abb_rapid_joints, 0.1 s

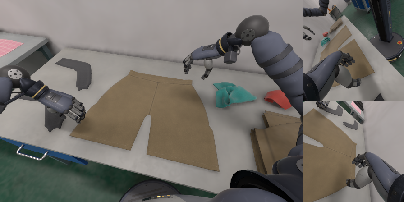R joints 46 62 -26 113 81 -81 -10, 502 -283 997, 6 -6 -100, 69 72 0, 56, tips 15 14 124, 21 84 126, 4 86 125, -12 83 122, -28 85 109. L joints 54 53 -51 92 106 -94 -81, 466 253 882, 0 0 -100, 42 91 0, 57, tips 15 -11 124, 21 -83 126, 4 -83 125, -12 -84 122, -28 -84 109. Torso joints 653. Base. Head -12 52. Camera 124 -15 1357, 60 -13 -79, -21 -98 0
T_ROB_R: MoveAbsJ [45.7,61.7,-26.5,113.3,81.1,-80.8,-9.6], vmax, fine, tool0;
T_ROB_R: g_MoveTo 56.3;
T_ROB_R: Set_thumb [15.4,13.5,124.3];
T_ROB_R: Set_index [21.0,83.9,125.6];
T_ROB_R: Set_middle [4.0,85.8,125.4];
T_ROB_R: Set_ring [-12.4,83.4,121.7];
T_ROB_R: Set_little [-27.6,85.0,109.2];
T_ROB_L: MoveAbsJ [53.7,53.1,-51.2,91.8,106.3,-93.6,-81.0], vmax, fine, tool0;
T_ROB_L: g_MoveTo 56.9;
T_ROB_L: Set_thumb [15.2,-11.3,124.3];
T_ROB_L: Set_index [21.0,-83.2,125.5];
T_ROB_L: Set_middle [4.1,-83.2,125.4];
T_ROB_L: Set_ring [-12.4,-83.6,121.6];
T_ROB_L: Set_little [-27.6,-84.0,109.2];
Set_torso [652.6];
Set_base [0.0,0.0,0.0];
Set_head [-12.0,51.9];

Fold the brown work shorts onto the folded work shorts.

T_ROB_R: MoveAbsJ [49.8,54.2,-31.7,110.8,73.1,-81.5,-7.7], vmax, fine, tool0;
T_ROB_R: g_MoveTo 39.4;
T_ROB_R: Set_thumb [16.4,29.5,122.3];
T_ROB_R: Set_index [21.0,72.9,124.6];
T_ROB_R: Set_middle [4.0,77.8,124.4];
T_ROB_R: Set_ring [-12.5,80.9,121.7];
T_ROB_R: Set_little [-27.4,82.8,109.4];
T_ROB_L: MoveAbsJ [53.5,53.2,-51.2,91.8,106.2,-93.4,-81.3], vmax, fine, tool0;
T_ROB_L: g_MoveTo 53.1;
T_ROB_L: Set_thumb [14.3,-11.3,124.3];
T_ROB_L: Set_index [21.0,-82.2,125.5];
T_ROB_L: Set_middle [4.0,-80.8,125.3];
T_ROB_L: Set_ring [-12.5,-80.8,121.6];
T_ROB_L: Set_little [-27.1,-83.3,109.3];
Set_base [0.1,0.0,0.0];
Set_head [-11.9,51.9];
